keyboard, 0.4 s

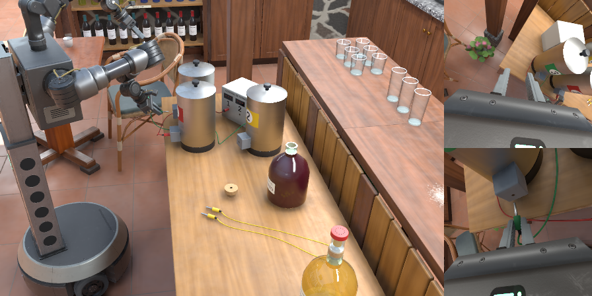R -311 1109 1969, 53 77 37, 15 34 -93, 14. L -405 809 2202, 61 79 9, 42 -22 -88, 34. Base. Camera 1180, 0 56 83, 100 0 0

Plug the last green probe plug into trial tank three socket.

R> d15 f2 w2 x14
